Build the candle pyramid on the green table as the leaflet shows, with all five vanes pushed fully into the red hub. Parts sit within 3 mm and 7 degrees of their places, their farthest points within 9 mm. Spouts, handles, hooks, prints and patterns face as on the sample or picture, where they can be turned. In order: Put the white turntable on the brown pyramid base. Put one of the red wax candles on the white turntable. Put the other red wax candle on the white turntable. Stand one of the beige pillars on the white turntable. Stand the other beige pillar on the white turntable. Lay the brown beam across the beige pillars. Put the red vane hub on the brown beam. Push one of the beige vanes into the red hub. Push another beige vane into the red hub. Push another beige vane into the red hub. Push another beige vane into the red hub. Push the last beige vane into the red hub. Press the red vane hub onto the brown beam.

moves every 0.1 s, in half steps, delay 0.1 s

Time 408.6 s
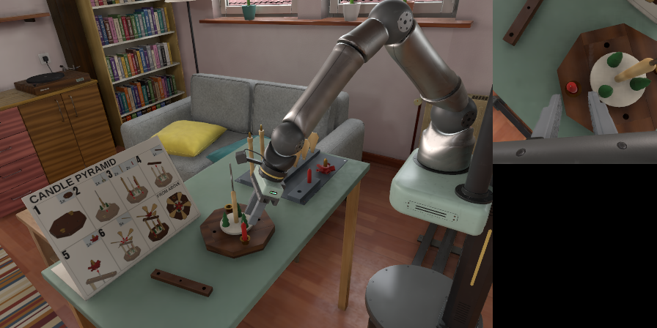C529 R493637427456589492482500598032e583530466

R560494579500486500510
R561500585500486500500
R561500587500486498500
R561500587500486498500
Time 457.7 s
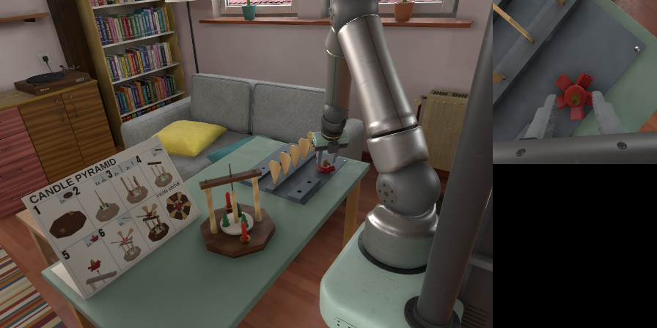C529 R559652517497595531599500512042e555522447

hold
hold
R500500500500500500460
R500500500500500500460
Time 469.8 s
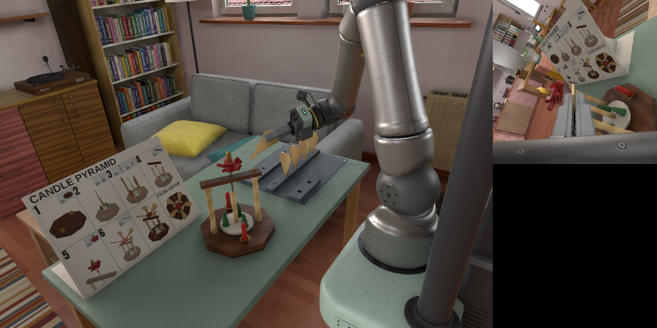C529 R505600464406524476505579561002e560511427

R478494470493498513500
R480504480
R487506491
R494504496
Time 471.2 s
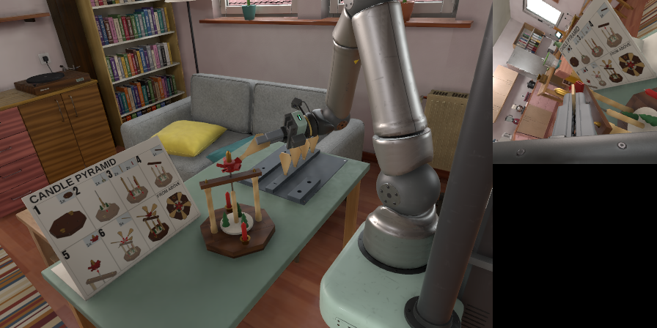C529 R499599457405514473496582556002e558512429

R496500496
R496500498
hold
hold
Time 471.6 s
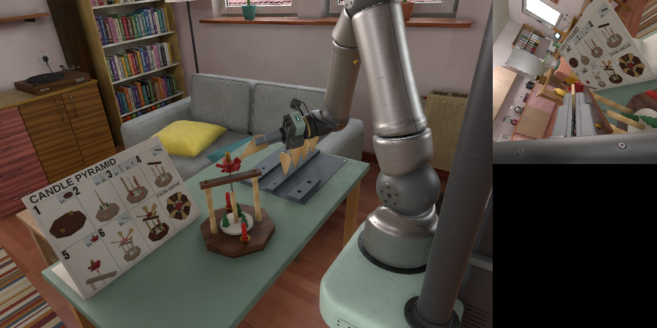C529 R498600456404514474497582557002e558512428

hold
R498500500
R496500498500500498500
R492502495
R491502493
R489502493500500498500
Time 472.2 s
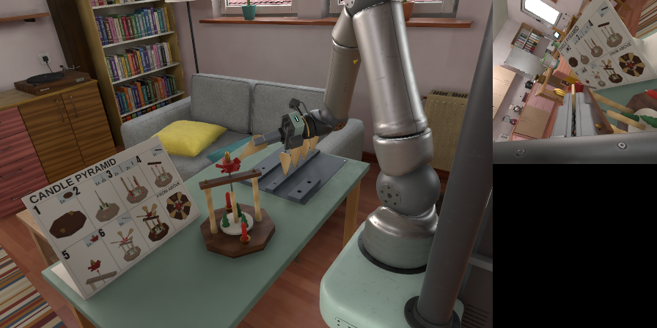C529 R497600456405515474497582557002e558512427

R489502491
R491502491
R492500495
hold
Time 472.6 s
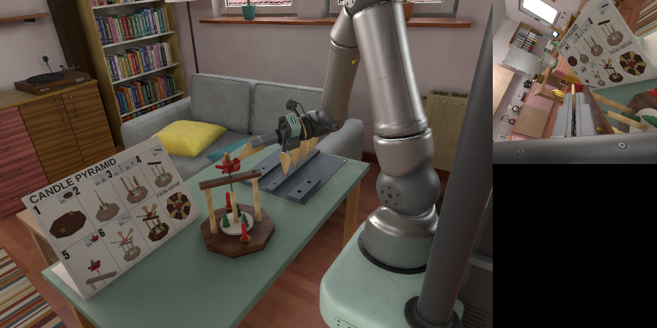C529 R495600454405516474498582558002e557511426

R498500498500500500500
hold
hold
R502502502498504500500
R504502502496508502500
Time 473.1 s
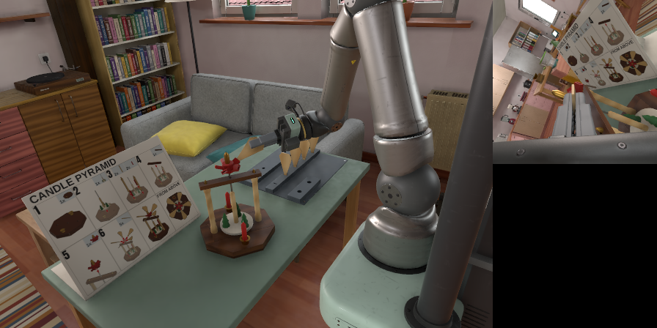C529 R495600454405516474498582558002e557511426

R506504504494510502500
R508504505494510502500
hold
hold
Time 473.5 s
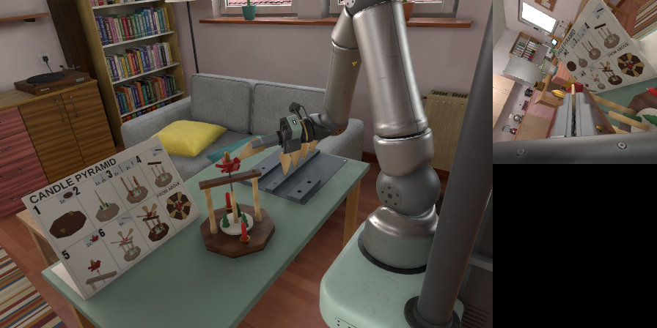C529 R496601455403514480501584554002e557511426

hold
R500500500500500500526
hold
hold
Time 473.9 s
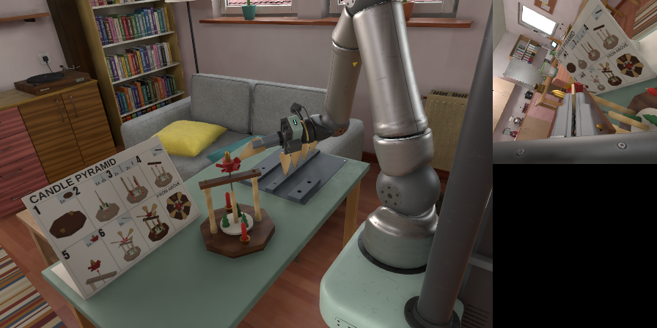C529 R496601455403514480501584554017e557511426

hold
hold
hold
R500500500500500500472
hold
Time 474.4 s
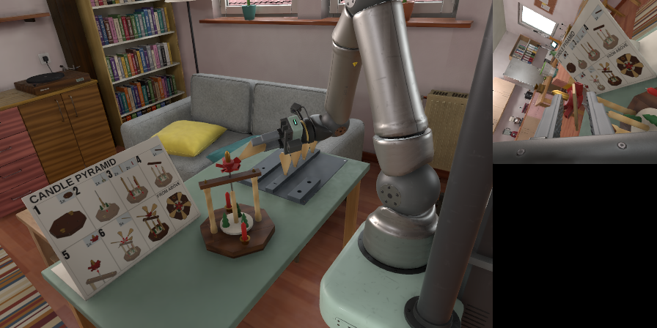C529 R496601455403514480501584554025e558511426

hold
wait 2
R502500498
R500498496504496500500
R498498498506492498500
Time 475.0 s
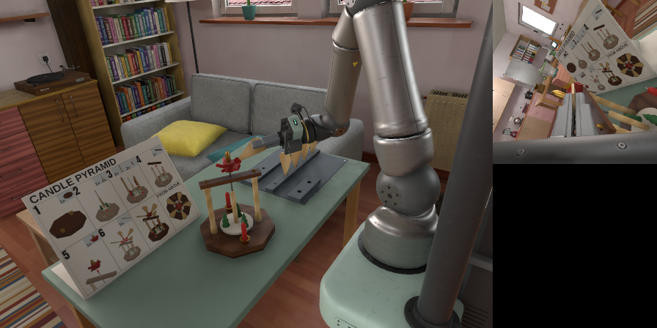C529 R497601454403514480501584554002e558511426

R496498500506490498500
R498498500504492500500
hold
R500500500500498500500
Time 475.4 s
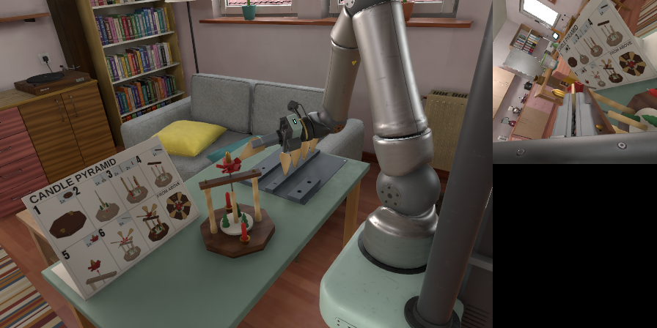C529 R496601454404515475498582557002e557512427

hold
hold
R500502504496502500500
R500504506492504499500
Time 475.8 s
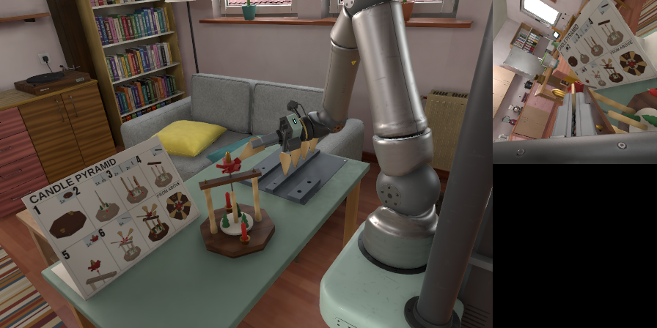C529 R496601454405515474498582557002e557512427

R500502506494504500500
hold
R500500500
hold
R500500500500500500526
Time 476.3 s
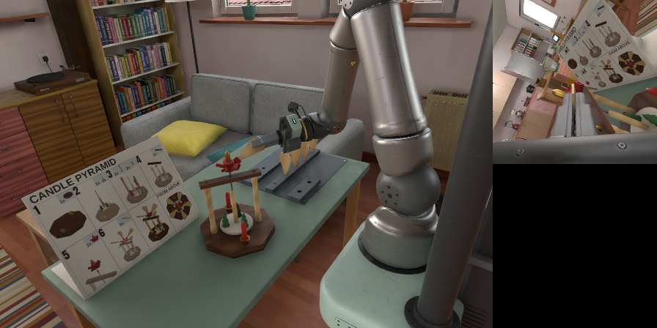C529 R496601455404515476499584554002e557512428

hold
hold
hold
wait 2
R510498503
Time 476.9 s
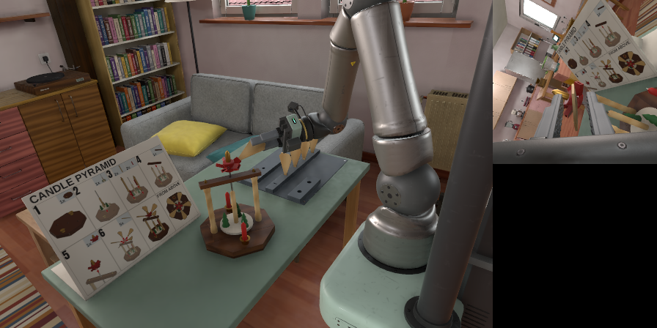C529 R496601455404515476499584554028e557512428

R522496506
R541494511
R557496517502500498500
R558506531507502491500
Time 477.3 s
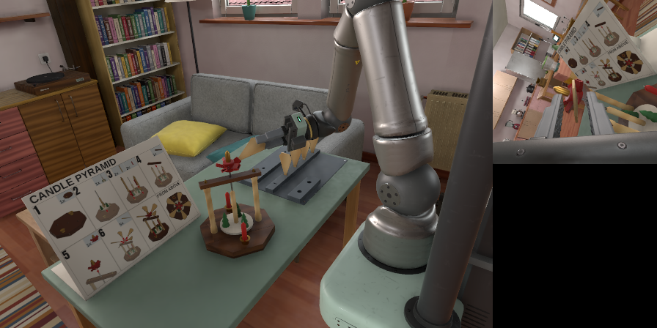C529 R501600456404515476499584554028e559512428

R551520544514504481500
R537538561522506470500
R528552572527510460500
R524558578530510456500
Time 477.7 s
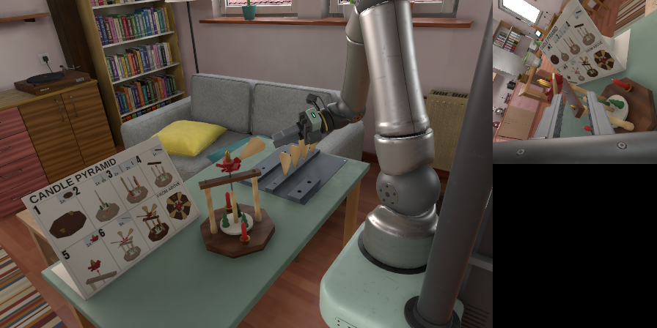C529 R512605466407530481512577562028e562511428

R526558578530510456500
R528558580532510456500
R528556580532510456500
R528554578532510456500
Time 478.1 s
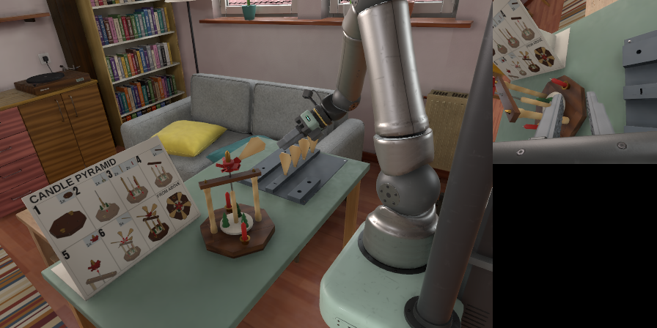C529 R518617483421561498539553575028e560511427

R530552579530512456500
R528548574527512460500e467510509
R525542564525508464500
R516530545518506473500
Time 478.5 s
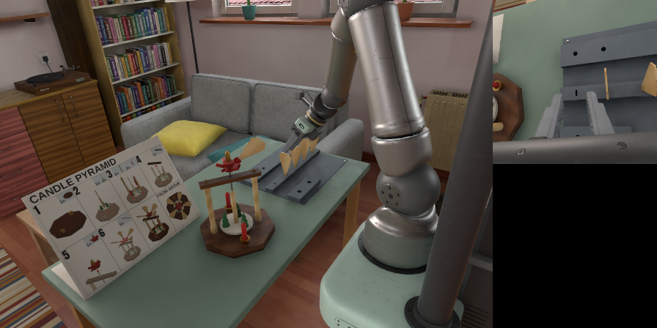C529 R524629501445581519557520580028e555513429

R510518527511504485500
R505510512507502493500
hold
hold
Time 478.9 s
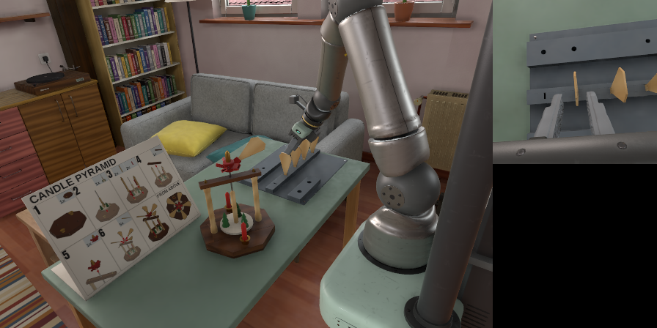C529 R527633508457586529561504579028e551515431

hold
hold
R496508504
R491518507
R485532511
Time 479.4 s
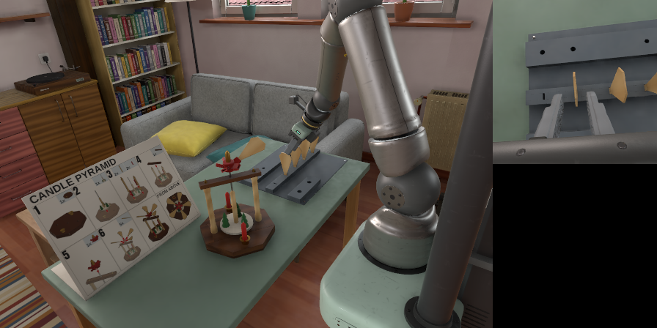C529 R527634508457585529561504579028e551515432

R481540513
R481538513
R485530511
R489518507
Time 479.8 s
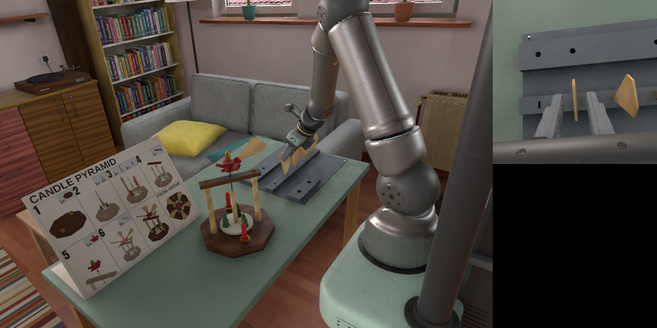C529 R523642510457586529561504579028e547520438

R496512504
hold
hold
hold
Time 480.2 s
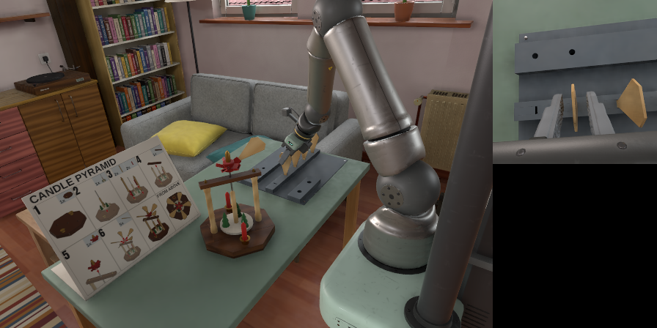C529 R522644512457585529561504579028e545521441

R500500500500500500472
hold
hold
hold
R500500500
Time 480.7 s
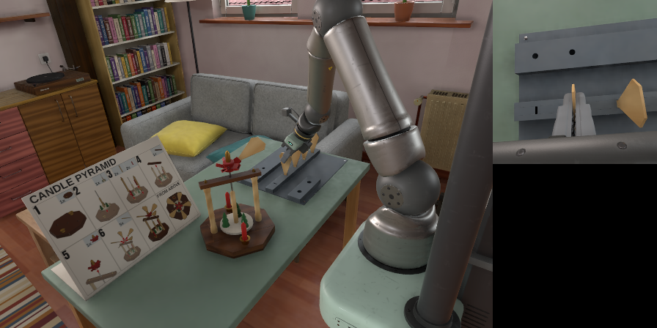C529 R522644511457585529561504579002e545521441

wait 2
R500492500
R500482500
R498466500
R494456500500500498500
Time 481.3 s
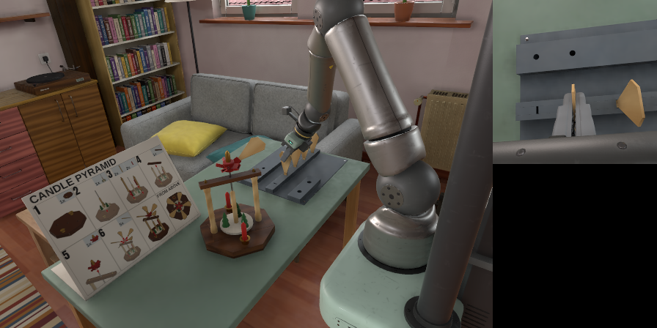C529 R522643511457585529561504579002e546520439

R476452494503502492500
R455456488503504484500
R435462483504506476500
R423466480506508472500e447496434
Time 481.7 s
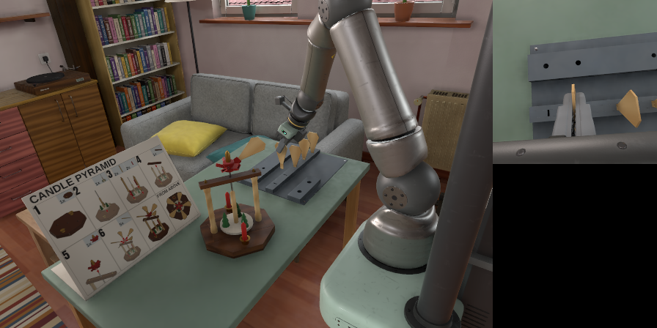C529 R517633510463588531562499578002e546516430

R418466477508510473500e435506433
R418466477508510473500e425516432
R416464477506510470500e417526431
R414462477507510468500e409540431
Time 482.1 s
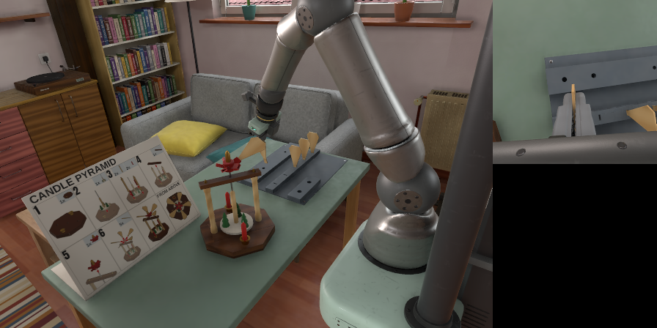C529 R499625506483591537565482574002e532517415

R414462473509510469500
R416464469509510469500
R423466462509508469500
R430468452509508469500
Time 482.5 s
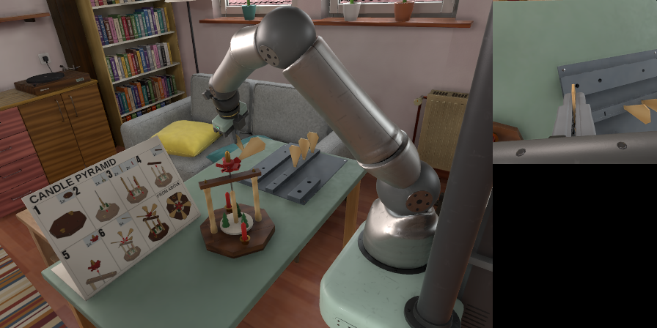C529 R480616500508590542563462568002e513527401

R441470439509510469500
R447474430507510468500
R454478420506508470500e462552453
R461478413506508470500e466552451
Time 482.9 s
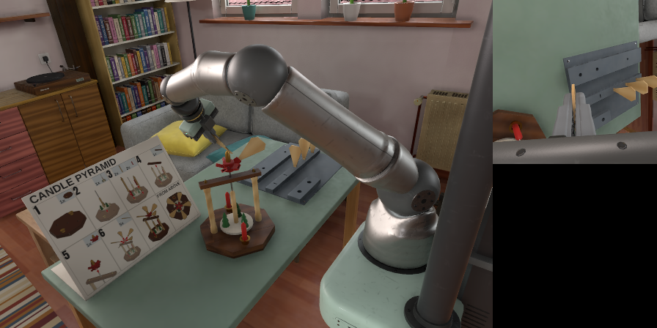C529 R467610487532583546556444561002e501539390

R463478407507510468500
R463478407507510468500
R465478407507510468500
R466478405507510468500
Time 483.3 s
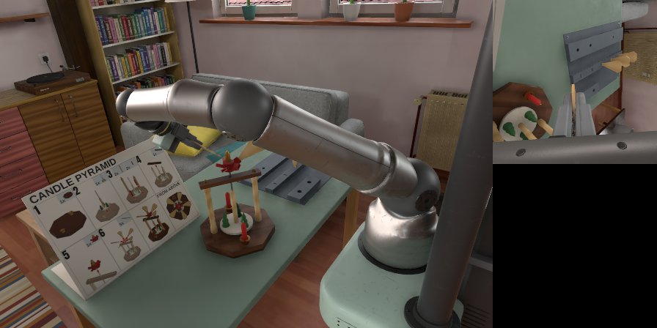C529 R458604467553570548545429554002e495550380

R469482413506508470500
R478486424506508474500
R496494448503506482500
R514502473501504490500
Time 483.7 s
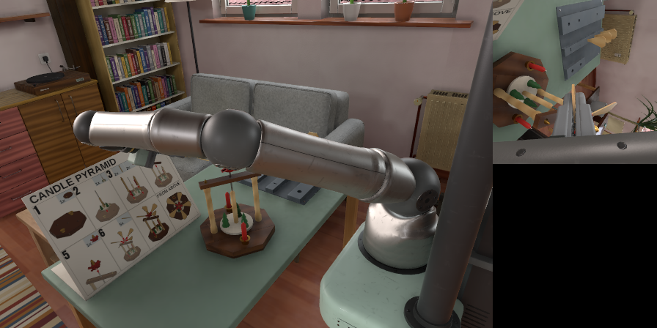C529 R451600447569554547532418547002e490560376

R521504492
R518506499
R510504501
hold
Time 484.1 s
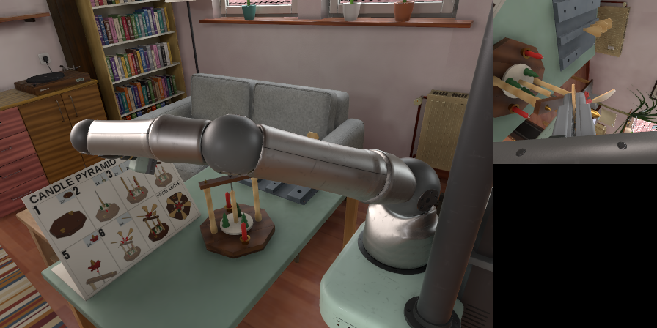C529 R454601444573551546529416546002e490560373

hold
R502502500
R506502500
R506502500
R508504501e503502488
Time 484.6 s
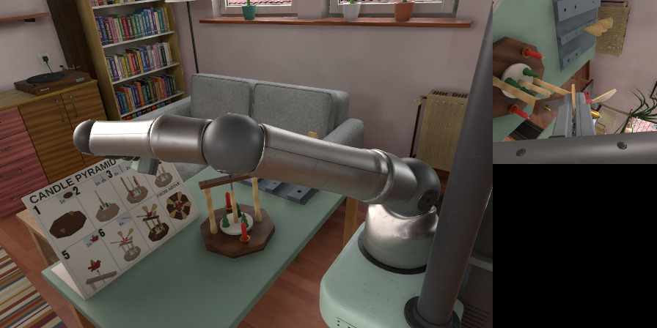C529 R455601444573551546529416546002e491560373

R508504501
R508502499
R508500501502500502500
R506500500
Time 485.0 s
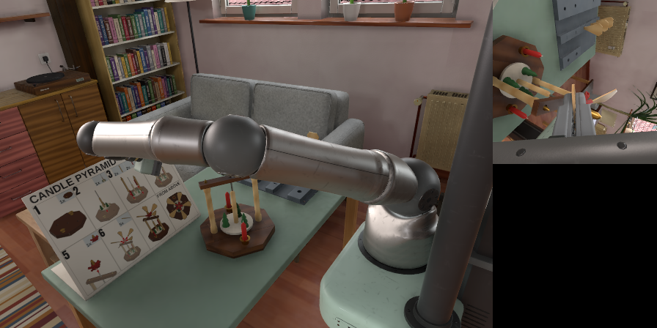C529 R457602444572551546529416546002e491560371

hold
hold
hold
R504502500
R508502499
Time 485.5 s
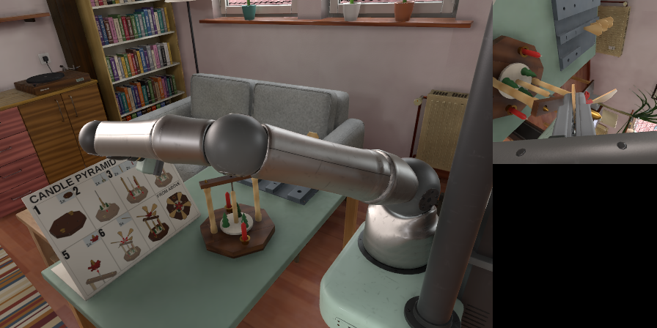C529 R458602444572551547530416546002e492559370

R512504499
R516504499
R514504499
R510502499
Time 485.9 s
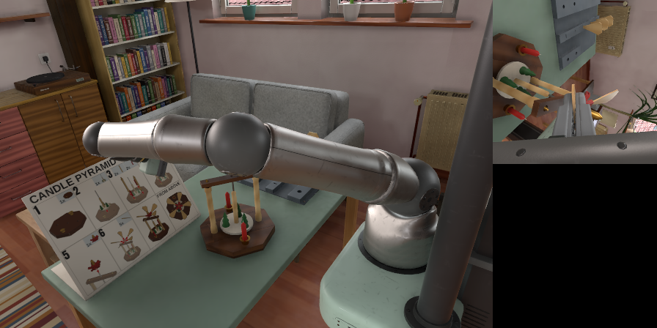C529 R460602444572551547530416546002e493558368

hold
hold
hold
R502498500500500504500
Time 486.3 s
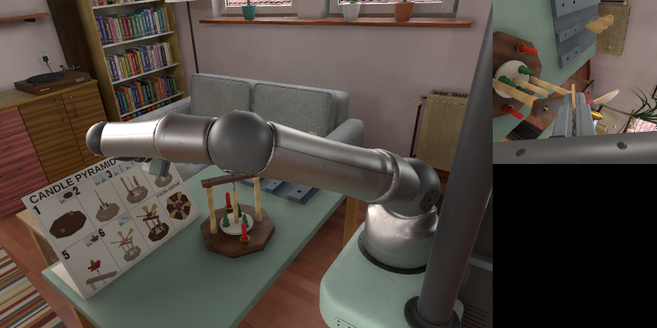C529 R462603444572551547530416546002e494557367

R504494500500500506500
R506496498
R506500500500500502500
R506502500
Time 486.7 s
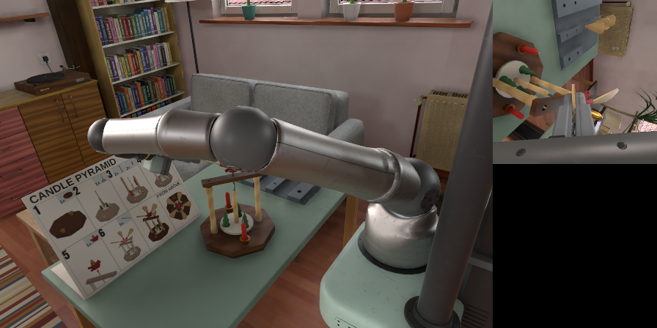C529 R462602444570553547532417546002e495555367

R506500500
hold
hold
hold
R498502500500500498500
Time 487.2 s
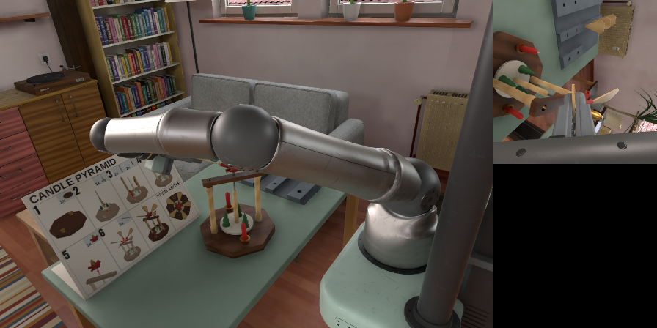C529 R463602444570554547533417546002e496554366

R496502500
R492502501500500498500
R490502503500498498500
R492502503
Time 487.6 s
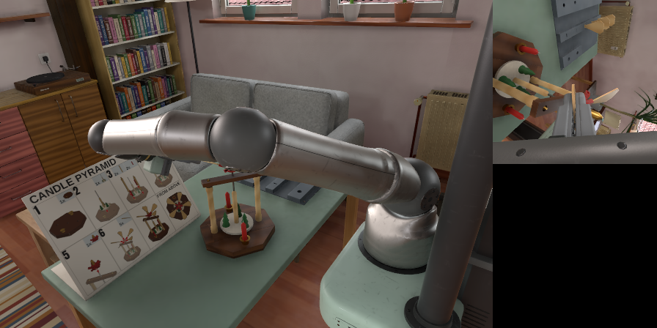C529 R462602444571553547531417546002e495555367

R494502502
hold
hold
hold
R500500500500500500526
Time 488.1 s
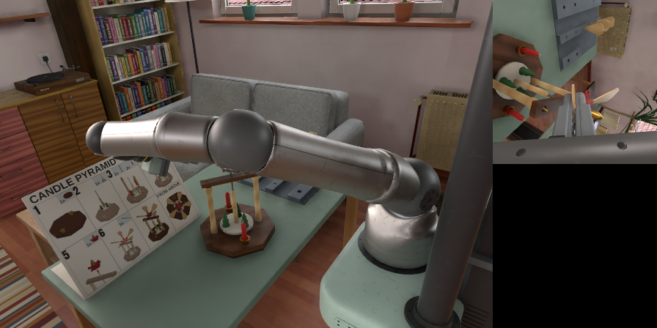C529 R461603444571552547530417546002e494557368

hold
hold
hold
hold
hold
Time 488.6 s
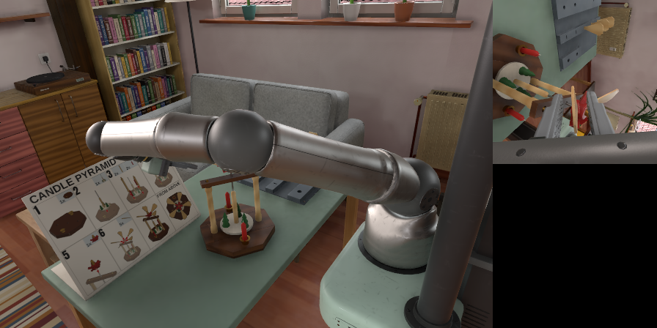C529 R461603444571552547530417546028e494557368

R494496496
R487490491
R473482482
R464474477
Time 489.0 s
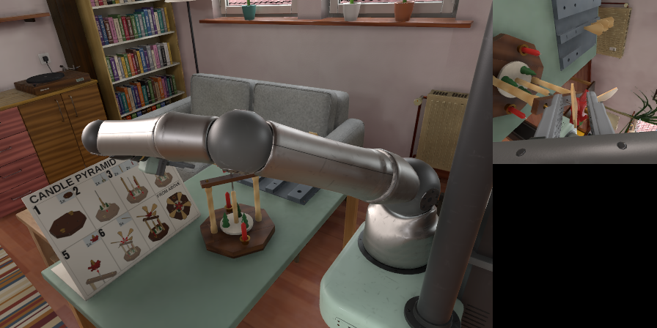C529 R459601443571552547530417546028e494557368

R464462475
R468448479
R479434486
R490430495
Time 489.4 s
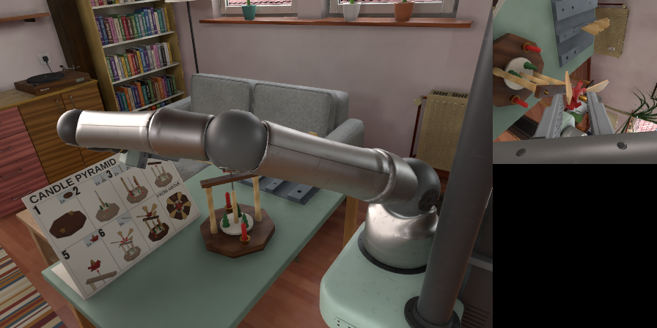C529 R451591438571552548530417546028e492558372

R498442498
R500462500
R500482500
hold
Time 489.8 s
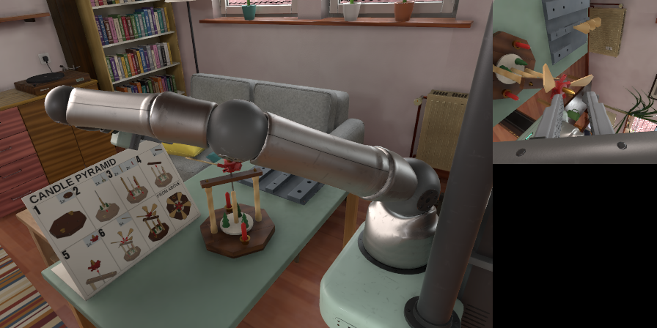C529 R451580437571552547531417546028e493555375

R500500500
hold
B500499500
B500493500
B500484500
B501472500
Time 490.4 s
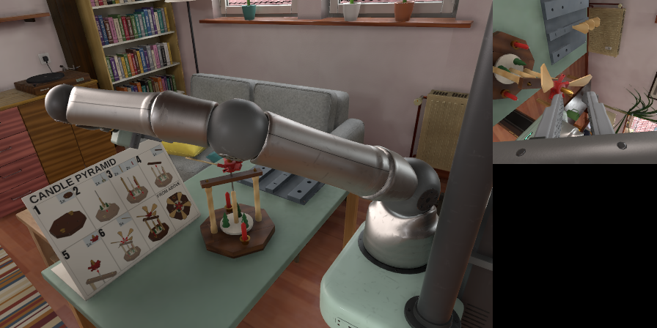C529 R451580438571552547530416546028e493555376

B501461500
B500452501
B500444501
B501439500
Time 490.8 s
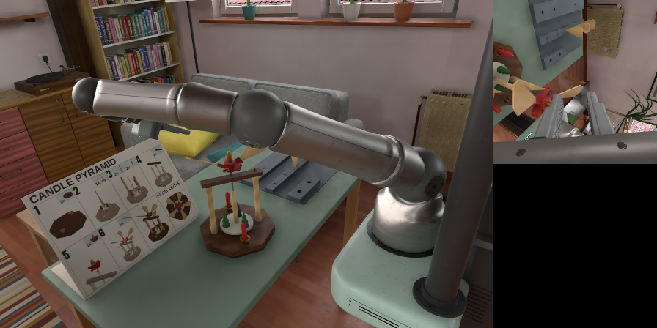C529 R461580450571552548530416546028e503555389

B501437500
B501436501
B501437501
B500441500
